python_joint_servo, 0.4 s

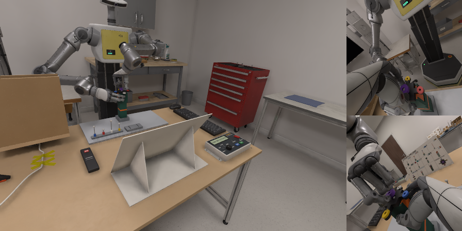R joints 9 48 -32 118 65 -20 58, 562 -137 179, 0 95 -31, 100 0 0, 39, tips 14 22 134, 26 77 135, 7 77 135, -11 47 60. L joints 84 12 -70 66 119 -87 -87, 561 -132 227, -1 0 -100, 91 41 -1, 11, tips 17 -31 122, 18 -70 123, 7 -48 68, -12 -47 60. Torso joints 721. Base. Camera 1585 -526 557, -70 58 -42, 60 80 10
right.servo_j([0.163, 0.834, -0.565, 2.059, 1.128, -0.347, 1.020])
right.gripper.move(0.039)
right.move_thumb(0.014, 0.022, 0.134)
right.move_index(0.026, 0.077, 0.135)
right.move_middle(0.007, 0.077, 0.135)
right.move_ring(-0.011, 0.047, 0.060)
left.servo_j([1.463, 0.206, -1.228, 1.155, 2.080, -1.524, -1.525])
left.gripper.move(0.011)
left.move_thumb(0.017, -0.031, 0.122)
left.move_index(0.018, -0.070, 0.123)
left.move_middle(0.007, -0.048, 0.068)
left.move_ring(-0.012, -0.047, 0.060)
torso.move(0.721)
base.move(0.000, 0.000, 0.000)

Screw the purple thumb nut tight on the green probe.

right.servo_j([0.164, 0.834, -0.565, 2.059, 1.128, -0.348, 1.021])
right.gripper.move(0.024)
right.move_thumb(0.015, 0.053, 0.125)
right.move_index(0.024, 0.061, 0.131)
right.move_middle(0.006, 0.064, 0.130)
left.servo_j([1.446, 0.308, -1.262, 1.322, 2.064, -1.302, -1.244])
left.gripper.move(0.013)
left.move_thumb(0.016, -0.030, 0.122)
left.move_index(0.018, -0.071, 0.123)
